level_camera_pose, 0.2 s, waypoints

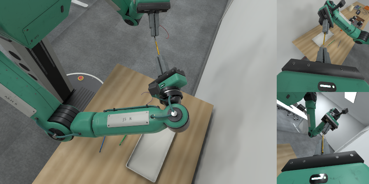R 104 442 376, -16 -3 99, 59 -80 7, 4. L 88 427 485, 13 62 -78, -99 0 -16, 3. Camera 754, 6 87 49, 100 -7 0
R526611344484497599559420507004 L522607371513562422401500484003

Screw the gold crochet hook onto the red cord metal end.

R526611344483498599589457514002 L522606371513562422401500484000
